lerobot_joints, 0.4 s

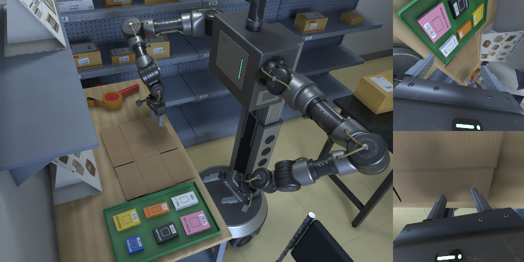R joints 83 27 -117 118 -65 -19 -12, 392 -193 59, -1 1 -100, 18 -98 -1, 60. L joints 30 95 -71 129 -9 0 -26, 380 379 180, 51 -55 -66, 47 -47 75, 110. Torso joints 813. Base. Camera 807 938 1123, -36 -63 -68, -89 45 6
{"right_j1.pos": 83.0, "right_j2.pos": 27.2, "right_j3.pos": -117.0, "right_j4.pos": 118.1, "right_j5.pos": -64.9, "right_j6.pos": -19.1, "right_j7.pos": -12.5, "right_grip.pos": 54, "left_j1.pos": 30.3, "left_j2.pos": 95.1, "left_j3.pos": -70.8, "left_j4.pos": 128.8, "left_j5.pos": -8.8, "left_j6.pos": 0.1, "left_j7.pos": -25.9, "left_grip.pos": 100, "t1.pos": 813.1, "forward.pos": 0.0, "left.pos": 0.0, "turn_left.pos": 0.0}

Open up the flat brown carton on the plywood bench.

{"right_j1.pos": 78.4, "right_j2.pos": 27.3, "right_j3.pos": -118.7, "right_j4.pos": 112.6, "right_j5.pos": -61.8, "right_j6.pos": -22.0, "right_j7.pos": -7.6, "right_grip.pos": 54, "left_j1.pos": 32.8, "left_j2.pos": 80.6, "left_j3.pos": -68.0, "left_j4.pos": 129.4, "left_j5.pos": -22.1, "left_j6.pos": -8.8, "left_j7.pos": -51.4, "left_grip.pos": 100, "t1.pos": 813.3, "forward.pos": 0.1, "left.pos": 0.0, "turn_left.pos": 0.0}
